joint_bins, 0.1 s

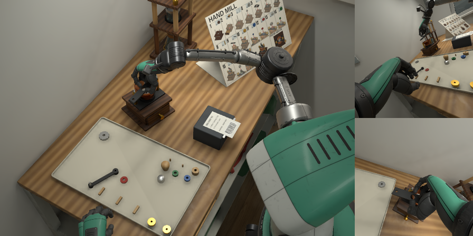R joints 129 70 -100 96 76 -74 61, 601 -369 1042, 11 18 -98, 87 -49 1, 10, tips 17 29 108, 20 62 109, 7 44 67, -10 42 59, -22 41 54. L joints 66 47 -43 94 114 -57 -35, 564 85 968, 1 -55 -83, -41 76 -51, 16, tips 15 -32 124, 21 -62 125, 4 -62 125, -13 -63 122, -28 -65 109. Torso joints 179. Base. Camera 256 473 2004, 16 -61 -78, -97 -25 -1

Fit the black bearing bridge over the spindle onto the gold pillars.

128 125 131 115 127 126 121 0 129 129 127 128 127 127 128 128 127 127 128 127 128 128 128 128 128 128 128 128 128 128 42 128 128 128 128 128 128 128 128 128 128 128 128 128 128 128 128 128 128 128
